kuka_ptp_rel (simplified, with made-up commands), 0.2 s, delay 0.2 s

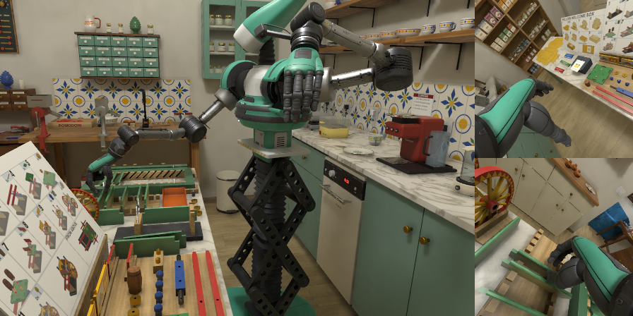R joints 45 6 -41 66 5 -72 48, 622 -65 938, 0 1 -100, 98 -19 0, 13, tips 15 33 124, 23 61 126, 6 61 125, -10 40 66, -21 39 60. L joints 76 131 -51 123 85 -83 52, 235 568 1279, 1 0 -100, -57 -82 -1, 96, tips 15 12 123, 21 -106 124, 4 -106 125, -13 -107 122, -28 -104 102. Torso joints 381. Base. Camera 614 1180 1366, -37 -89 -25, -92 38 2

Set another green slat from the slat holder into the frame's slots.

R: PTP_REL {A1 -0.28, A2 -0.16, A3 -0.11, A4 -0.58, A5 -0.28, A6 0.70, A7 0.22}
R: GRIP(8.6)
R: SET_thumb({thumb_x -0.1, thumb_y 2.6, thumb_z 1.0})
R: SET_index({index_x 0.0, index_y -5.4, index_z -0.2})
R: SET_middle({middle_x 0.0, middle_y -4.1, middle_z -0.2})
L: PTP_REL {A1 -0.01, A2 0.00, A3 0.05, A4 0.04, A5 0.01, A6 -0.04, A7 0.04}
